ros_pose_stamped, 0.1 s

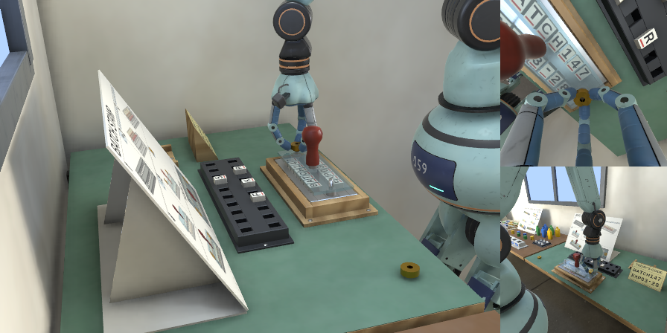R 311 -116 887, 0 0 -100, 31 -95 0, 20, tips 0 -21 146, 15 9 146, -14 10 146. Base. Camera 741 941 1307, -27 -88 -38, -95 32 -5
pose: {position: {x: 0.3109, y: -0.1156, z: 0.8873}, orientation: {x: -0.988, y: -0.157, z: -0.001, w: 0.000}}
gripper: {position: 0.0205}
thumb: {thumb_x: 0.0000, thumb_y: -0.0205, thumb_z: 0.1460}
index: {index_x: 0.0152, index_y: 0.0088, index_z: 0.1462}
middle: {middle_x: -0.0136, middle_y: 0.0096, middle_z: 0.1459}
base: {forward: 0.0000, left: 0.0000, turn_left: 0.000}

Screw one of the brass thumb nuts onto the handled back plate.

pose: {position: {x: 0.3100, y: -0.1161, z: 0.8863}, orientation: {x: -0.997, y: 0.082, z: -0.001, w: 0.000}}
gripper: {position: 0.0056}
thumb: {thumb_x: 0.0000, thumb_y: -0.0096, thumb_z: 0.1412}
index: {index_x: 0.0012, index_y: 0.0029, index_z: 0.1392}
middle: {middle_x: -0.0025, middle_y: 0.0012, middle_z: 0.1398}
base: {forward: -0.0002, left: 0.0000, turn_left: 0.000}
